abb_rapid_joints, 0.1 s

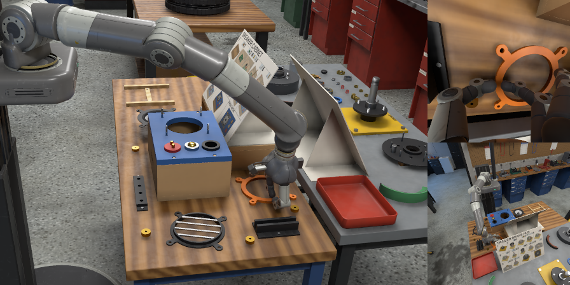R joints 29 85 29 52 -42 62 -122, 729 -149 813, -2 19 -98, -11 98 19, 7, tips 0 -17 158, 30 115 165, 0 14 162, -30 113 167. Torso joints 918. Base. Camera 293 -1406 1694, 17 87 -47, 99 -17 5
MoveAbsJ [29.5,84.6,29.1,51.6,-41.6,62.4,-121.8], vmax, fine, tool0;
g_MoveTo 7.1;
Set_thumb [0.0,-16.6,158.4];
Set_index [30.3,114.7,164.6];
Set_middle [0.0,13.7,161.5];
Set_ring [-30.3,112.5,167.0];
Set_torso [918.0];
Set_base [0.0,0.0,0.0];

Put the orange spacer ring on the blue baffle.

MoveAbsJ [29.8,83.0,29.2,53.0,-41.5,62.7,-121.5], vmax, fine, tool0;
g_MoveTo 0.0;
Set_thumb [0.0,1.1,147.3];
Set_index [30.3,106.7,169.7];
Set_middle [0.0,-15.4,140.3];
Set_ring [-30.3,107.0,170.4];
